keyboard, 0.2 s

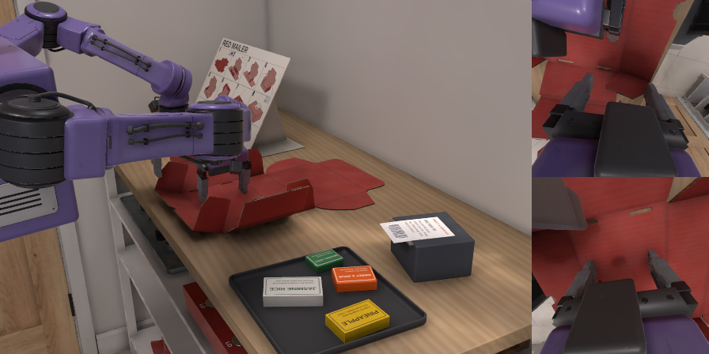R -121 578 1293, -12 97 23, 88 0 48, 94. L -225 522 1322, -1 100 0, -88 -1 -48, 94. Base. Camera 596, -1 39 92, 100 3 0

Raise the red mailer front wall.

L> d11 r6 w6
